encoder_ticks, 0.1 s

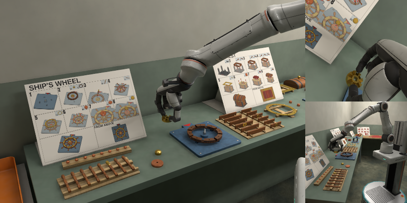R joints 5 16 108 -45 33 50, 678 -92 88, -1 1 -100, 83 -56 -1, 22, tips 24 36 156, 25 95 157, 9 64 89, -14 61 79, -31 59 72. Torso joints 508. Base. Camera 279 880 603, 40 -83 -38, -90 -43 -1
2100,2229,3277,1533,2420,2612,22,24,36,156,25,95,157,9,64,89,-14,61,79,-31,59,72,508,0,0,2048

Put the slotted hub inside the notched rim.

2141,2203,3304,1670,2347,2420,7,26,52,150,27,80,151,9,64,89,-14,60,80,-30,59,72,508,0,0,2048
